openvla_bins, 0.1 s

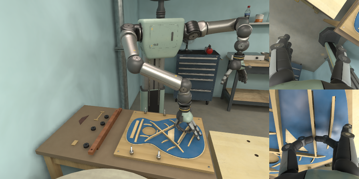R 299 257 945, 10 94 33, 80 12 -59, 1, tips 0 -10 129, 23 86 142, 0 9 131, -23 87 141. L 656 -56 1050, 3 91 41, -98 10 -14, 126, tips 0 76 145, 23 -74 147, 0 -74 147, -23 -74 147. Base. Camera 670, -3 -91 -41

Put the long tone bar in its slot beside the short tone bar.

128 130 128 128 128 128 0 128 128 128 128 128 128 128 128 128 128 128 128 128 128 128 128 128 128 255 128 128 128 128 128 128 128 128 128 128 128 128 128 128 128
